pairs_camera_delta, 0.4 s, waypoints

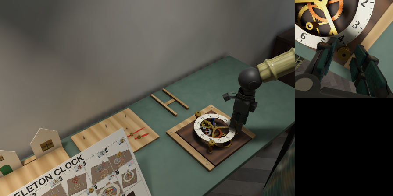R 391 105 1152, 2 77 64, 60 -53 61, 38. Base. Camera 918, -3 -77 -64

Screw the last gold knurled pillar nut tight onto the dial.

position x=+1 y=+0 z=+0 rotation rx=-0.3 ry=-4.0 rz=-3.4 grip=-24 | base forward=+0 left=+0 turn_left=+0.0
